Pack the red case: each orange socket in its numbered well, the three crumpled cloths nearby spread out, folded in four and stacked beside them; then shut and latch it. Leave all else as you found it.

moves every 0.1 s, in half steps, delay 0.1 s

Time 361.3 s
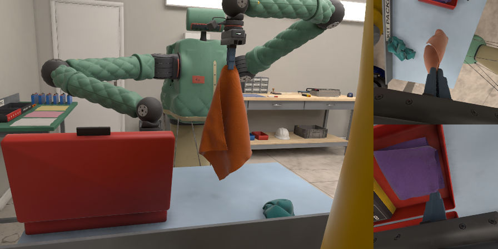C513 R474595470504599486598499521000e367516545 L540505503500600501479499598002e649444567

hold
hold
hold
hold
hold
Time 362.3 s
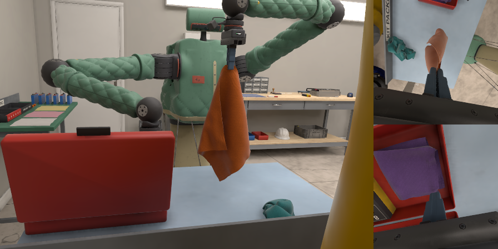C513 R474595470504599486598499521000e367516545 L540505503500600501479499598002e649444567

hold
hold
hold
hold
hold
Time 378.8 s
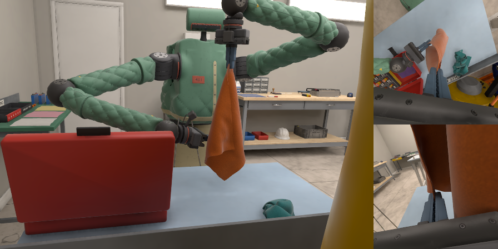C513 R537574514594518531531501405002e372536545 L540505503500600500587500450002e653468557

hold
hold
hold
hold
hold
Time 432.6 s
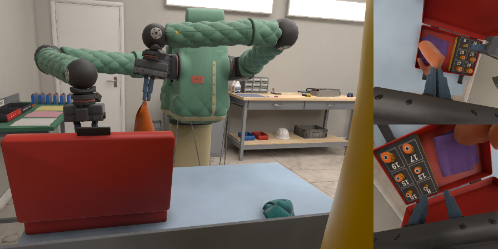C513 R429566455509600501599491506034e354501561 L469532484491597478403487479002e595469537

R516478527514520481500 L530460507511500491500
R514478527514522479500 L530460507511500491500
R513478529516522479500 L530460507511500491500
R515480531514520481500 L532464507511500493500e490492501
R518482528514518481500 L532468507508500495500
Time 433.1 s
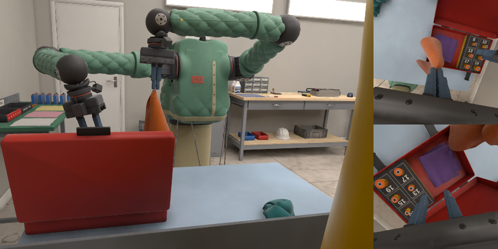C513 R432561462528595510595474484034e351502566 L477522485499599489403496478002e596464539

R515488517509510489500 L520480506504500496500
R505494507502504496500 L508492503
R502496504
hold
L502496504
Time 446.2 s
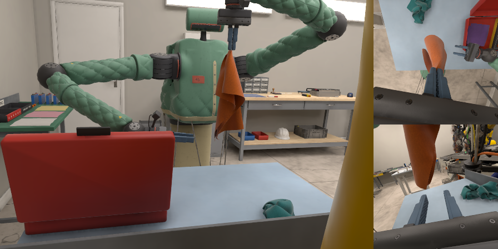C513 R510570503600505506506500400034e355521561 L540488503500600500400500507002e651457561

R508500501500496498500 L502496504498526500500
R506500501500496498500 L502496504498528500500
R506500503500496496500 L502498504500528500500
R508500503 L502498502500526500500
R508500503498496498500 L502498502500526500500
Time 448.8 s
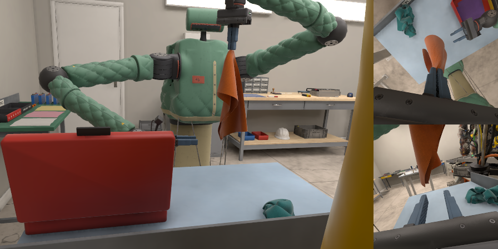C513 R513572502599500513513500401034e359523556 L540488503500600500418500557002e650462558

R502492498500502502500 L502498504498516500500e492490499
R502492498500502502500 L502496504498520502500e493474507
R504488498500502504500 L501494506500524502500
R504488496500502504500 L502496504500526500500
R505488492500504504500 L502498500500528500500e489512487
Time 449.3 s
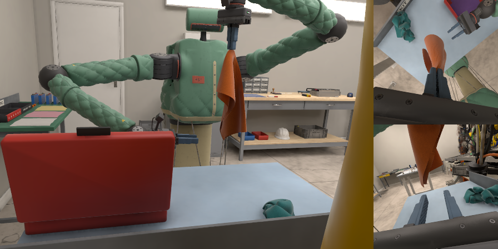C513 R514570501599503511511500401034e359522556 L540488504500600500431500572002e651460559

R505488492500504504500 L502496500500530500500
R505486494500504504500 L502496504500532500500
R505488494500502504500 L501498506500530500500
R505488494500502504500 L501496506500530500500
R507486495500504504500 L502496504500532500500e491514489
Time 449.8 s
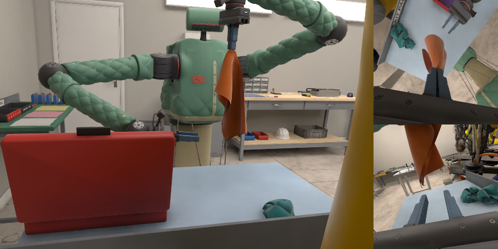C513 R515567498599507508508501400034e359519555 L540488503500600500457500590002e651462558

R505488494500504504500 L502498502500532500500e492494497
R505488494499504506500 L502496504498530500500e492480503
R505486494 L504496504498530500500
R507486495500502504500 L504496504500532500500e493510491
R507488495500504504500 L502498502500530500500
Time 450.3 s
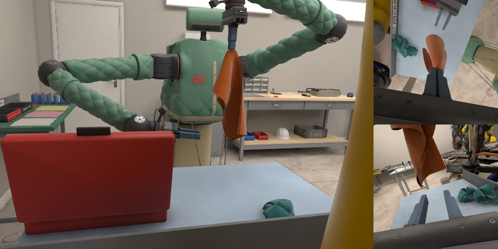C513 R516565496599510505505501400034e359517555 L540488503500600500482500598002e651460559

R505486494500504504500 L502496502500530500500
R505486494500504504500 L502496504500532500500
R505488494499502506500 L502496504500530500500
R504488496499502506500 L502498504500532500500e491512489
R505486494500504504500 L502498504500530500500e492496497
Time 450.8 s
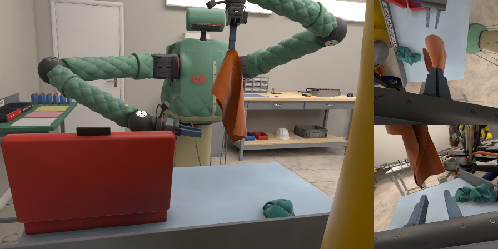C513 R517562493599515502502501400034e359513554 L540488503500600500515500599002e650462558

R505486494500504504500 L502496504498530500500e494482503
R505486494498502504500 L502496504498530500500e492490499
R505488494500502504500 L502496504500532500500
R505488492500504504500 L502498502500532500500
R505486492500504504500 L502498502500530500500
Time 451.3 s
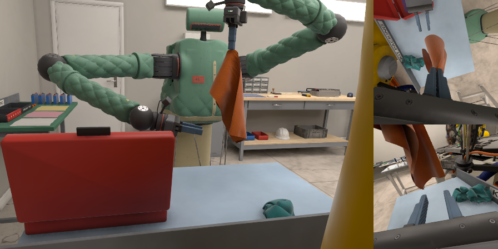C513 R517559491598518499499500400034e360510553 L540488503500600500540500592002e650460559

R505488494500504504500 L502496504500530500500e493514489
R505486494499504506500 L502498504500532500500
R504486496 L502496504500532500500
R504486496500502504500 L502498504500530500500e492498497
R505490494500504504500 L502496504500528500500e493478505
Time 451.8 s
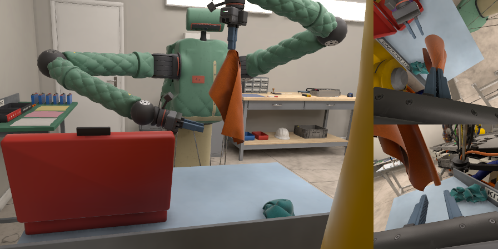C513 R518557489598522496496500400034e360506552 L540488503500600500565500576002e650461559

R504488496 L504494504500524500500
R504490498500502504500 L502496504498520502500e493504493
R504492498 L502500502500518502500
R504492498 L504496502500514500500
R502494498 L502498502500510500500
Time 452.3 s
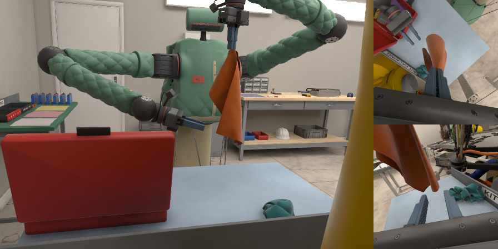C513 R519555487597524494494500400034e361503552 L540488503500600500578500563002e651460559

R502494500500502502500
L502496504500502500500
hold
hold
hold
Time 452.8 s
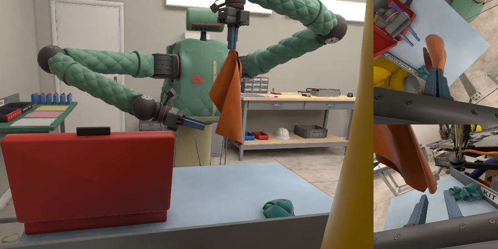C513 R519555487597525494493500400034e361502551 L540488503500600500579500561002e651460559

hold
hold
R502498502
hold
hold
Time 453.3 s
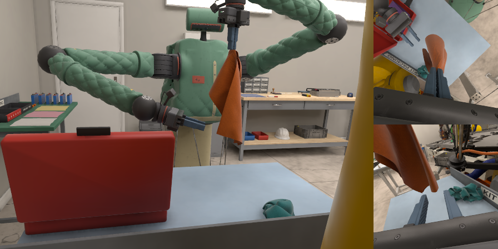C513 R519555487597525494493500400034e361502551 L540488503500600500579500561002e651460559

hold
hold
hold
hold
hold
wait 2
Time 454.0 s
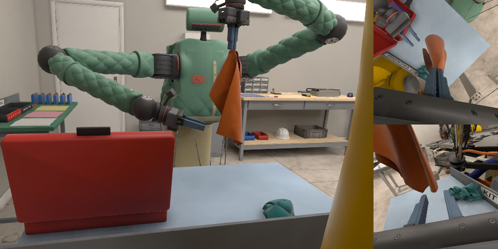C513 R519555487597525494493500400034e361502551 L540488503500600500579500561002e651460559

hold
hold
hold
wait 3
R506498503
R510500505
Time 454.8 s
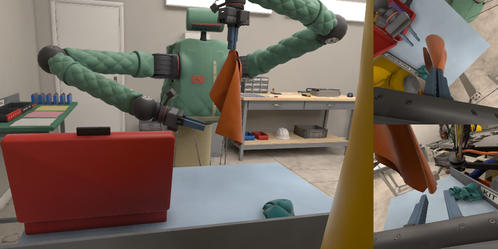C513 R519555487597525494493500400034e362502551 L540488503500600500579500561002e651460559

R515500507
R519502508
R525504508
R531504509
R533504509
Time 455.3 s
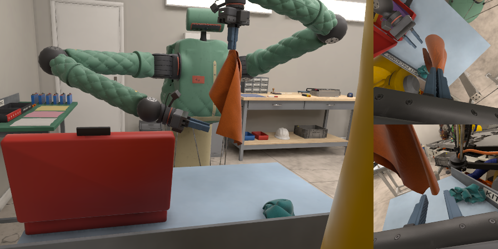C513 R525556488597525494494500400034e365504547 L540488503500600500579500561002e651460559

R532504507
R532504503
R532504503
R528504502
R524504500
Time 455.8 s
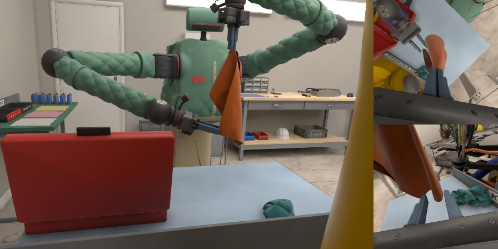C513 R534559488597525494494500400034e370506542 L540488503500600500579500561002e650460559

R518502502
R512498503
hold
hold
hold
R502498502500500500466
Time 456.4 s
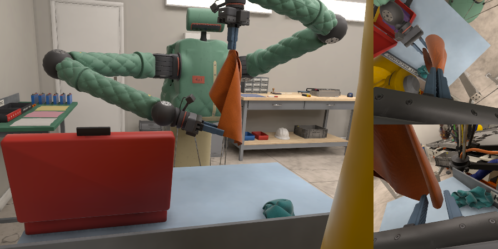C513 R535559488597525494493500400034e372506540 L540488503500600500579500561002e650460559

hold
hold
hold
hold
hold
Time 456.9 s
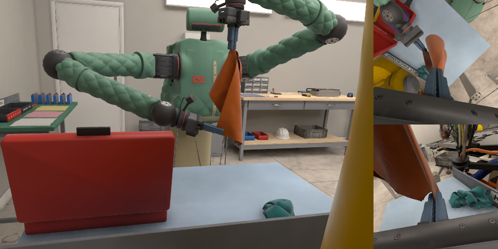C513 R536559488597525494494500400003e372507540 L540488503500600500579500561002e650460559

hold
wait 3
R498496502500498502500 L504498504498504500500
R494496501500498504500 L504502502498508502500
R490496499497498508500 L508506503500512502500
R486496499497498512500 L510508501500518502500
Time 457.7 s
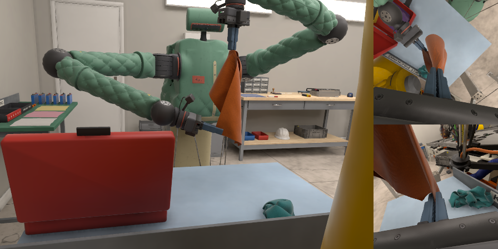C513 R534559488596526495494500400003e372503540 L540489503499600499582501558002e651461559

R478496496499498516500 L514512499498524504500
R472496494498498520500 L516518497498528504500
R468494493498496522500 L518520498498530504500e512534495
R468494493500496522500 L516518499495532506500e512532497
R466494493498496522500 L516520497495534506500e514540495
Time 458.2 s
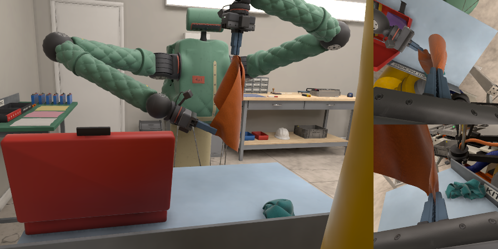C513 R526559485590543497497497400003e374483541 L544494502495600498594505533002e656468560

R468496493498496524500 L518524498495532506500e514542495
R470500493498496524500e531438493 L518528498495530506500e518544498
R472502494498496526500e531450493 L522534496495530508500e522548500
R476506494498496526500e535454489 L525538494495528508500
R478506494498494526500e541454486 L526544496493526509500
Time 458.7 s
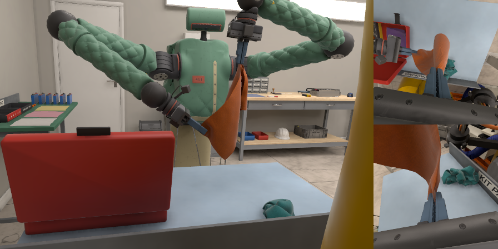C513 R518560483579561499502495400003e380465543 L549503500488599496599512504002e663479561

R478506494498494526500e541458486 L526546496493526509500
R480506494498496528500e544460484 L526544496493524509500
R480506494498496528500e538472483 L526546496493524509500
R478506496498496526500e534484483 L526548496491526509500
R476508494498496526500e530490483 L524548496491524509500
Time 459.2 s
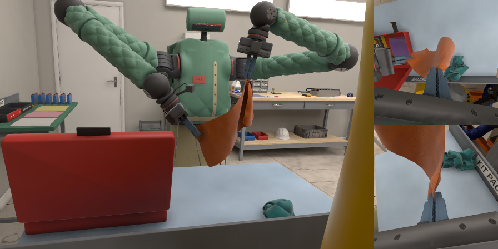C513 R512562481564577500507495400003e387453542 L556516498479598494596519482002e673492566

R478506494498496526500e532494479 L525546494493522509500
R480506494498494526500e534494477 L526550496493522509500
R484506497498494524500e536494477 L524550496493520509500
R490504499498496522500e536496477 L520548496493518509500
R492504497498496522500e538496475 L518550496493516507500
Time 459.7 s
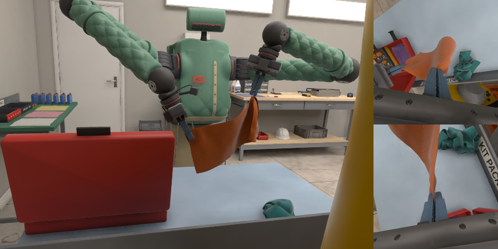C513 R507565479545589501512495401003e393448540 L562530496470595493589525461002e680505572

R494504499498496520500e538498475 L516550497493512507500
R494504499498496518500e538500475 L516552495493510507500
R496504500498496518500e540498475 L516552495493510507500
R498504500498498520500e542498474 L514552495493510507500
R498504500498498520500 L516552497493510507500
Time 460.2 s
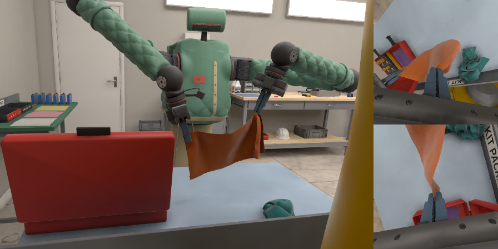C513 R505567478528596501516497401003e401445537 L566545494462592491582529450002e685516577

R496502500498496518500e542500476 L514552497492510505500
R496502500498496518500e538504475 L514552495491510507500
R496502500498496518500 L514550497493510507500
R496502500496496518500e542502476 L514550497493510505500
R496502500497498516500 L512546497493510505500
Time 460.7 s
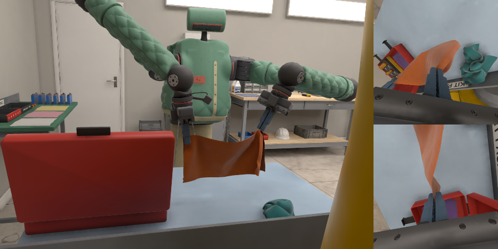C513 R504568477511599501520498402003e410441534 L570560492456589489574530440002e688527583

R496502500499498514500e530514477 L510540497495508506500
R496500500499498512500e520522478 L508530499497506506500
R496500502499498508500e510526479 L506518499498504504500
R498500502500498504500e506526480 L502510500
Re507522485 L500504502498502500500
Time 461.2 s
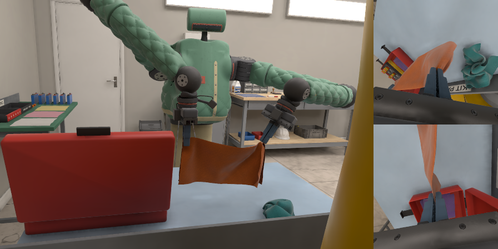C513 R503569476500600499521499402003e412443532 L572569491451586489569531435002e689532586

hold
hold
hold
hold
hold
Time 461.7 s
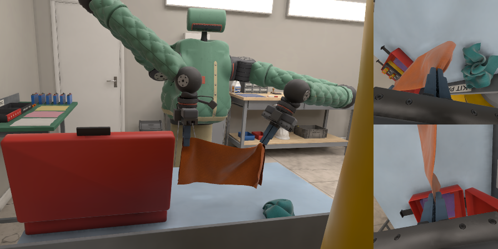C513 R503569476500600499522499402003e412444532 L572569491451586489569530434002e689532586

R498496502 L498496502
L496496502
hold
hold
hold
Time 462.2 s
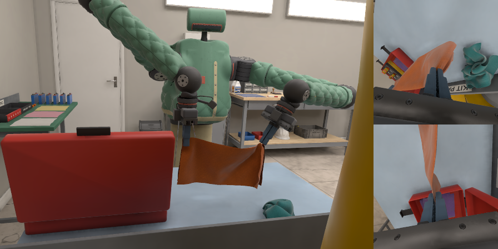C513 R503569476500600499522499402003e412444532 L572569491451587489569530434002e689532586

hold
L500498502
hold
hold
hold
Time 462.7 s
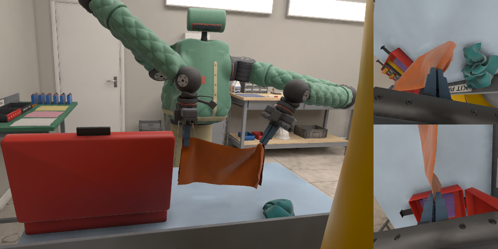C513 R503569476500600499522499402003e412444532 L572569491451587489569530434002e689533585

hold
hold
R500502502e506524482 L500500502
R500508500e498538478 L502506500502498500500
R498516498e492552475 L502514496502496500500
R498522496e490562473 L501522494502494500500
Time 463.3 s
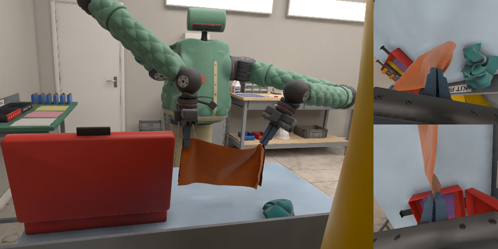C513 R503571475500600499522499402003e409449530 L572571490451587489570531435002e688533585

R501528494e492568471 L501526494504492500500
R501530492500500500500e492570471 L503530494504492500500
R501532492e494572471 L505532494504492500500
R501530492e496572474 L503530494504494502500
R503532494e496572476 L503530492504492502500
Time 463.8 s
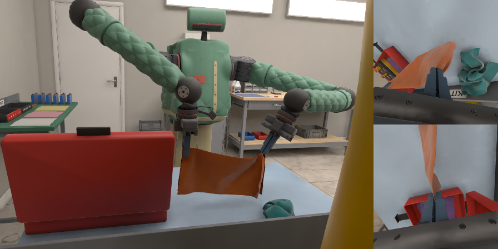C513 R503579473500600500522500402003e404465526 L573579488451587489573534441002e687537585

R503530494500500500500e498570478 L503530494504492500500
R500530498e494572481 L502530500504494500500
R497532506e495570484 L499532506502496500500
R497532516e495562488 L497530514502496500500
R496532524e499548490 L496530522
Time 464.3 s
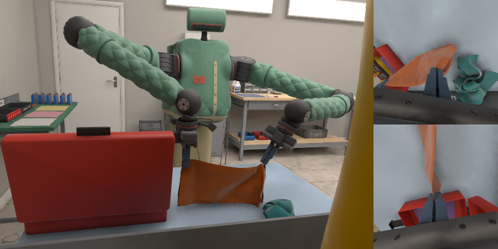C513 R503589472500600500521500402003e399481524 L573588487451587489576536446002e687541586

R493532530e503530492 L495532530
R495530532498500500500e501526494 L495532534
R495530534496498500500e492536497 L495532534498502502500
R493532536494498497500e484552501 L495532536
R493534539494496497500e486548501 L493534539498504502500
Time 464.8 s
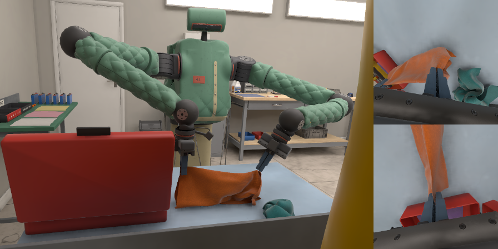C513 R501598480500600498522498402003e394489525 L572598495451586489576537446002e689545591

R491534539492496499500 L491532539
R493532539492498499500e492538501 L493532539498504502500
R492534541492498497500e483554507 L493534539498504502500e503520514
R493534539492496497500e483550507 L493534539498504502500e501516512
R493532538492496499500e488548505 L491530537498502502500
